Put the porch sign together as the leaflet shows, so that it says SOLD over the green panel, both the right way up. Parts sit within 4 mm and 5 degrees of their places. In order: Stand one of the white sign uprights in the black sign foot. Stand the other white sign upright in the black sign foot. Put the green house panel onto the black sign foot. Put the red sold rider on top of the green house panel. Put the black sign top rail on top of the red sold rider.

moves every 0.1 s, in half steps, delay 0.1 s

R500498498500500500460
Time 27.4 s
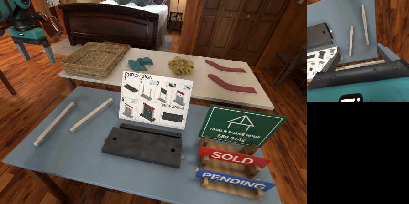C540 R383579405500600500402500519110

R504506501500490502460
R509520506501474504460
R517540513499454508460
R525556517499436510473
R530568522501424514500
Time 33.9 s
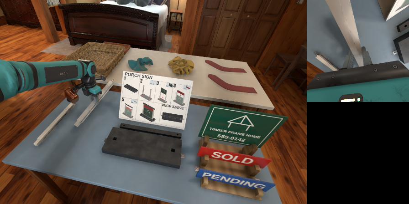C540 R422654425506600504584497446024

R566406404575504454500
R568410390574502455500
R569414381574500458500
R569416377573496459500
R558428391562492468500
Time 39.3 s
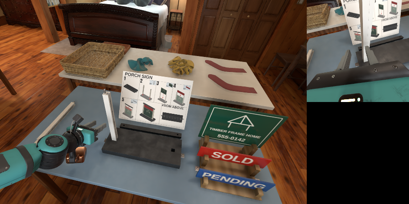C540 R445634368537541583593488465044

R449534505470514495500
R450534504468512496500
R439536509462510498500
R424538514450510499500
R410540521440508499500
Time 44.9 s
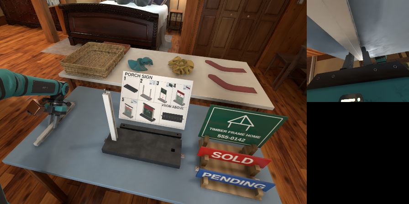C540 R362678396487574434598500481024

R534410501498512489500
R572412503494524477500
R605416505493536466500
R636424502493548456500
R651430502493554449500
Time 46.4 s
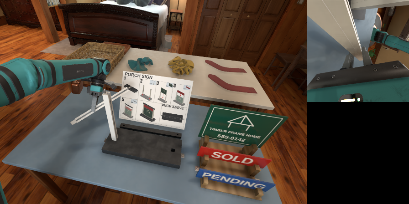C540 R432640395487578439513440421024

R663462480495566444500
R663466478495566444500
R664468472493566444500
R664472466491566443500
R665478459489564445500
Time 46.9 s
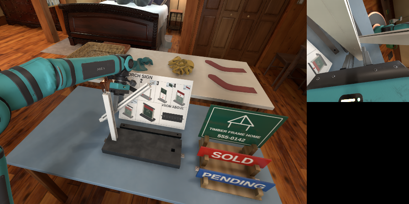C540 R464633392489581442455444430024

R664482452486564447500
R660486446484562449500
R659492440483560451500
R656496432478558453500
R653500425477558454500
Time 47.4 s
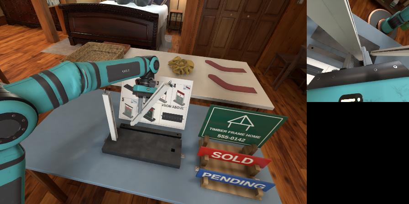C540 R497630382491579439414463465024

R648506416474556456500
R640510412474554457500
R623516415473546463500
R602522424476540469500
R567532445482526479500
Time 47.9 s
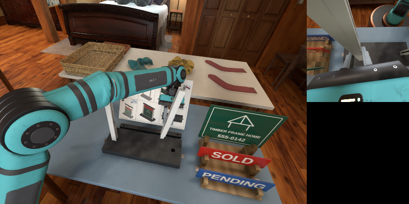C540 R526632367488571431401489506024

R539540468489514486500
R514534485
hold
hold
hold
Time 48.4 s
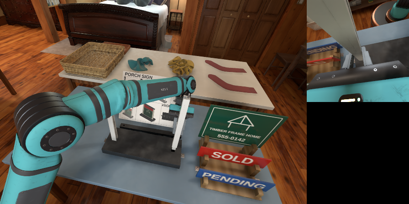C540 R535639360486567427402500518024

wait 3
R496496499
hold
hold
R494506499
R493516496
R493526496
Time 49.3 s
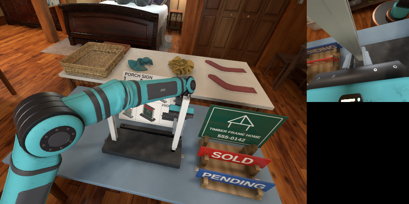C540 R535639359486567427402500518024

R495530497
R497538497
R498542500
R498532500500502502500
hold
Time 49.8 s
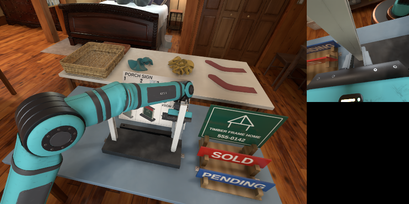C540 R534646359487567427402500518024

hold
hold
R497500497500500500522
hold
hold
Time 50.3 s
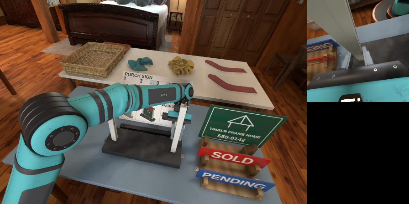C540 R534649359486567427402500519039

hold
hold
R498498500
hold
hold
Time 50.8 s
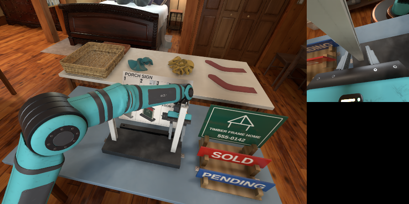C540 R534649359486567427402500519046

R502474517500500500497
R506452534
R510432550500500498500
R514424553501502494500
R524414543506510477500
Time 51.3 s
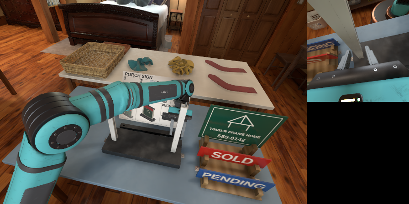C540 R535644363486567427402500519043

R536402531510518459500
R549390518515528444500
R557382512521536437500
R562382508524544435500
R566382508528550438500
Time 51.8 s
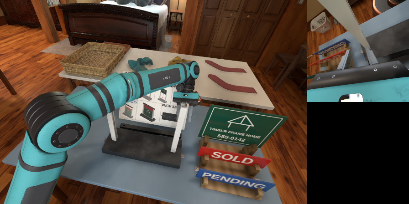C540 R543625370495574433408523532043

R570388508530556444500
R576394510533560450500
R585404509537564458500
R596416510540564462500
R613432505543564468500
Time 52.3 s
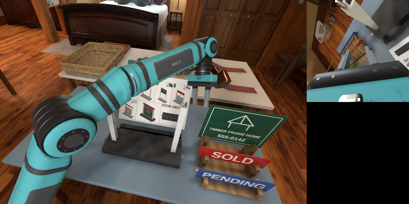C540 R559601373504588453446542573043

R627448500546564469500
R641462489548562467500
R652474480548560464500
R654484469544558461500
R648492465542552462500
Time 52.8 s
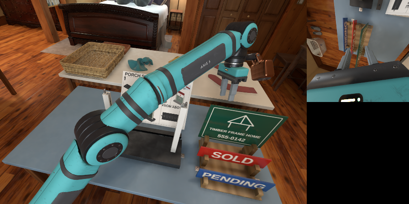C540 R586592372511597480492521597043

R623506467533542467500
R593518471524530474500
R553530483515518484500
R526540490
R507532495
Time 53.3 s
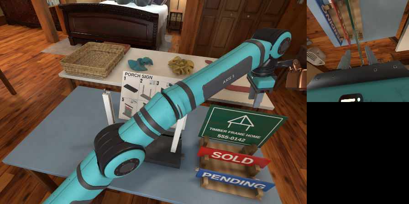C540 R606594367525597494518501598043

R499518496501500497500
hold
hold
R497496499
hold
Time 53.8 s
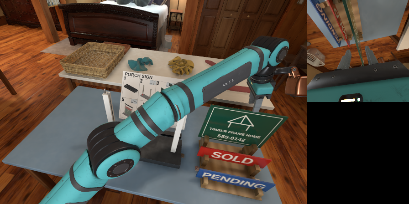C540 R608599366527596495519500598043

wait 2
R497520497
R497546497
R497570497
R495580498
R496574500
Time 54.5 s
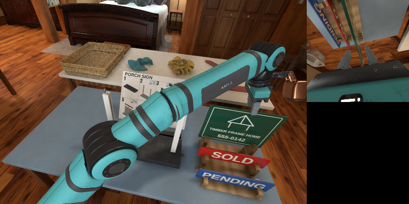C540 R608604366527596495519500598043

R495560498
R497536499
hold
hold
hold
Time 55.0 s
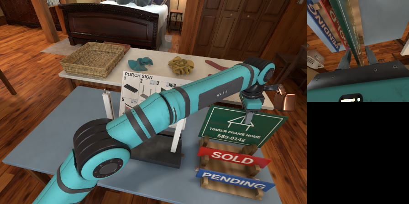C540 R607616366527596495519500598043

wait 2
R497498497499500498460
R497498497499500498460
R497496499500500500460
R497496499500500500479
hold
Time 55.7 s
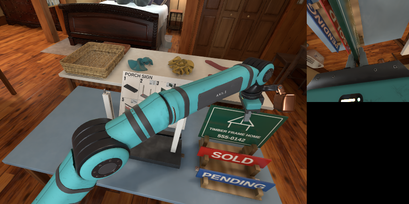C540 R607616366527596495519500598006

hold
hold
hold
R497466499
R497436499
R493406498
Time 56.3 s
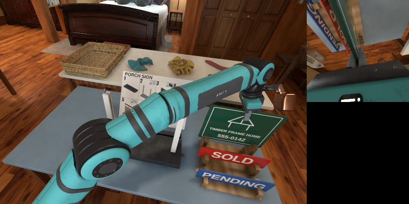C540 R607615366527596495519500598006

R482394498
R454392502
R421390506
R388392508
R369394509
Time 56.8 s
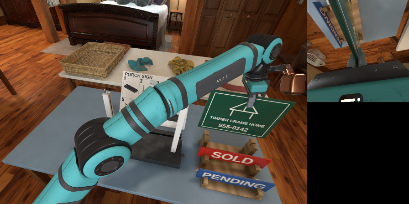C540 R600595367527596495519500598006

R359402510499498498500
R354408510
R352410511501496497500
R352410510501496497500
R353408512501494497500
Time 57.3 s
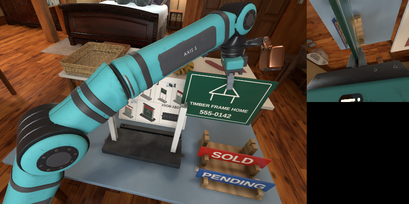C540 R570575370529596495517500598006

R354408513501494496500
R355408512
R353406511501496497500
R352408508
R351412503501498497500
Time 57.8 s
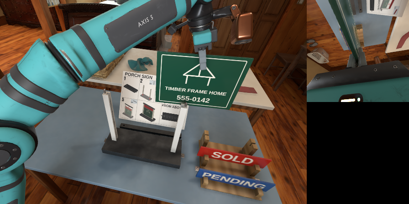C540 R541557373531595496514499599006

R347420498499500498500
R344426490499502498500
R343438480500504500500
R349450475500506500500
R368470471500508500500
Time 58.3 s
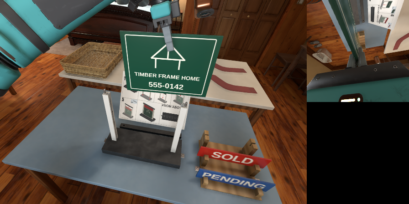C540 R514544371532595496515499599006

R396490472
R435518480499504503500
R465534488
R487530494
R495516498500500500500
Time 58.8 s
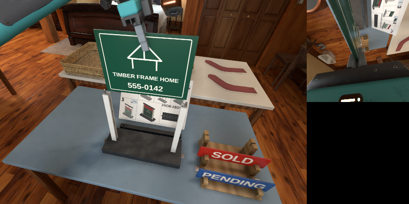C540 R497546367531595494519500598006

hold
hold
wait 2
R496500500
R496506500
R496512500
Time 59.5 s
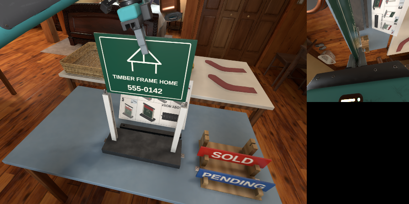C540 R497547367531595494519500598006

R496516500
R491514499
R487512501
R487512501
R491516499
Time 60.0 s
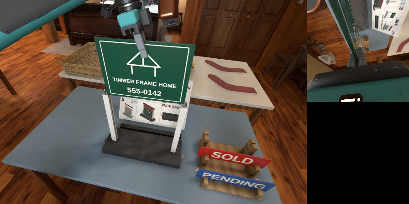C540 R496551368531595494519500598006

R499520498501502502500
R505524496501502504500
R511526496502500506500
R513526495500500506500
R509520494
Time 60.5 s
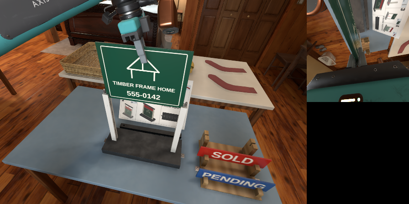C540 R497556368530595494519500598006

hold
R499502496501500502500
R497496497
hold
hold
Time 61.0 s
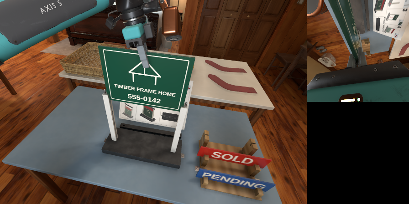C540 R498559367527596494519500598006

R497524499
R497554499
R497588499
R497608497
R495620498
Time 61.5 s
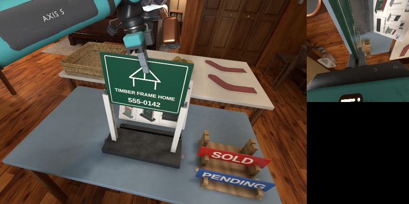C540 R498568367527596494519500598006

R495624498
R495624498
R497624499
R497624499
R497624499
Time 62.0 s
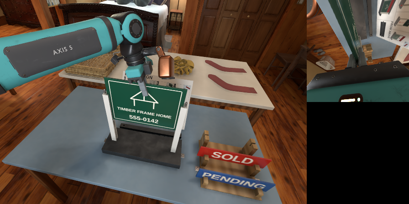C540 R498591367527596494519500598006

R497624497
R497622497
R497614497
R497602499
R496580500
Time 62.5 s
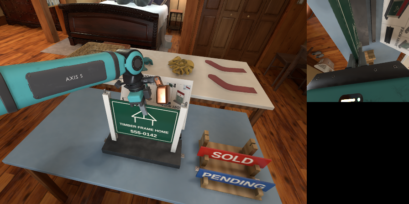C540 R498616367527596494519500598006

R496558500
R497532497
hold
hold
R497498499
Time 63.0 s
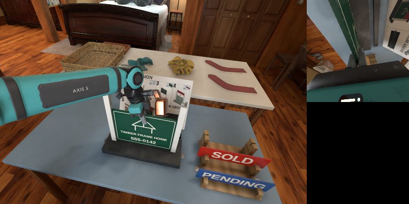C540 R498629367527596495519500598006

hold
hold
hold
hold
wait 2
R497500499502500499537
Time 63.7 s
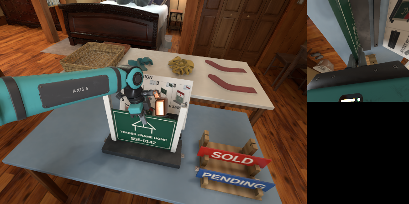C540 R498629367527596494519500598006

hold
hold
R497498499500500500500
hold
hold
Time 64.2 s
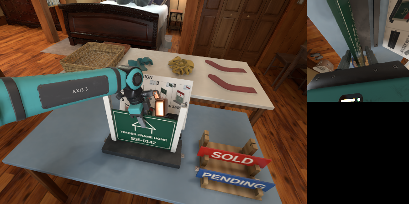C540 R498629367527596495519500598043

hold
hold
hold
R499496498
R499494498
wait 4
R497466497
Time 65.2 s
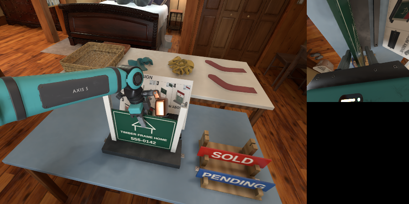C540 R498629367527596495519500598043

R499434498
R507394495
R519374495500502500500
R543362490499504503500
R569358484499506503500
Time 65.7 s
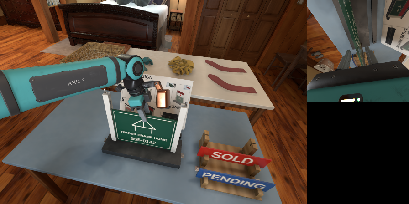C540 R499616367528596495519500598043

R595366480499508503500
R616378474498508505500
R633402470498506505500
R647424468498506505500
R657454467500504504500
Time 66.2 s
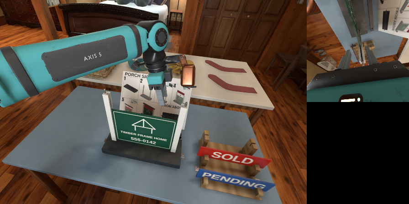C540 R518590364524597493524501597043

R663478465500502504500
R665508465500500506500
R663530465
R658552468502498504500
R653568467501496504500
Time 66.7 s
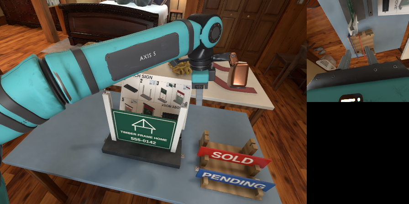C540 R553588357519598493525502597043

R644582467
R639594466503496501500
R628604466503496501500
R622612467
R611624467503496501500
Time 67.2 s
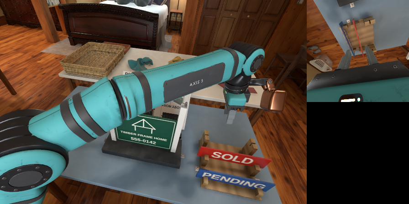C540 R579603351517598494522502597043

R602630470502496499500
R587636471502496499500
R570636475502496499500
R547624483502498499500
R524600490
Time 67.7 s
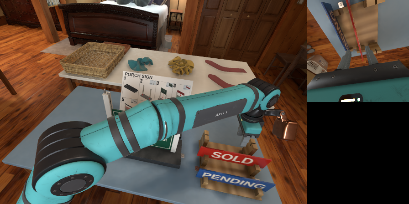C540 R599629345516599496520501598043

R507562496
hold
hold
hold
hold
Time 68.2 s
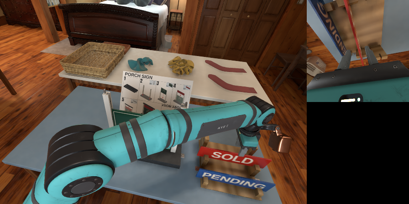C540 R603643344517599497519500598043

R498532499
R496564499
R496586499
R496582499
R498554499
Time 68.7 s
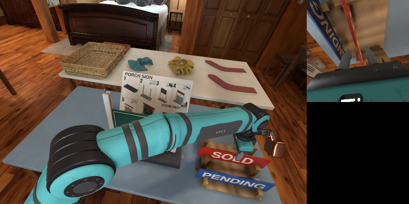C540 R602653344517599497519500598043

hold
hold
hold
hold
R498496499502500499460
R498496499502500499460
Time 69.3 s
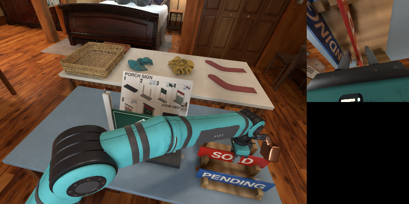C540 R602658344517599497519500598034

R498496499500500500466
hold
hold
hold
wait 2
R499466498
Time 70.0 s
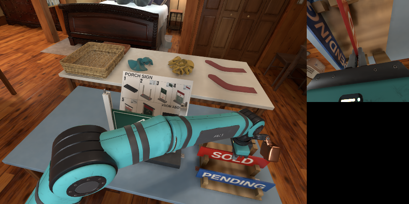C540 R602658344517599497519500598005

R498434499
R492398502
R480380508502504499500
R456374526502508499500
R429372541502514499500
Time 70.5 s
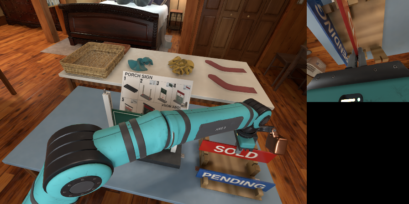C540 R600641346517599497521499598005

R403378557501514497500
R389384564501514497500
R381388564
R379392563502504499500
R376394561502498499500
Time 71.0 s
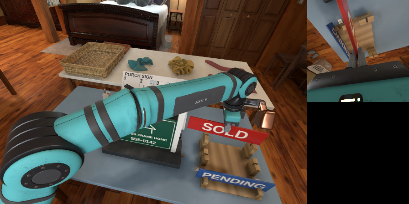C540 R582621357518598496528498596005

R372396556501492497500
R368396551499488498500
R366396547499484498500
R363398539497484499500
R360402531497484499500
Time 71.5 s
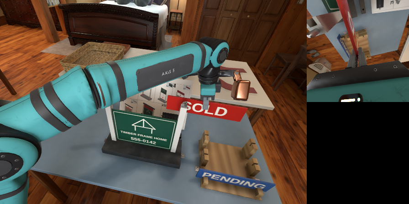C540 R554599369520598497521498598005

R355406521497486499500
R351410513497488499500
R346416503
R343426496
R340436485
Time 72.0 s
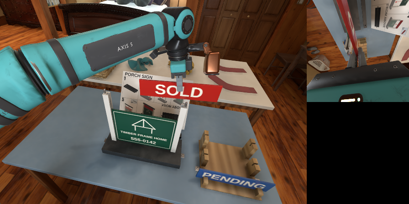C540 R527583372522598497514500599005

R344450477500504500500
R364468473501508502500
R391490475501510502500
R432516483501508502500
R465534490
